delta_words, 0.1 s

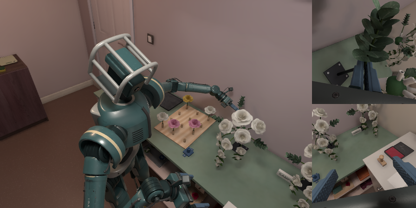R 170 734 418, 81 51 28, 33 0 -94, 110. L 573 887 1081, 73 40 -55, -22 -62 -75, 4. Base. Camera 1147, 1 61 79, 100 -2 0

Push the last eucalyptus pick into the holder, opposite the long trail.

R right 0 L right 10 up 43 near 36 tipleft 9 close 4 B500500500
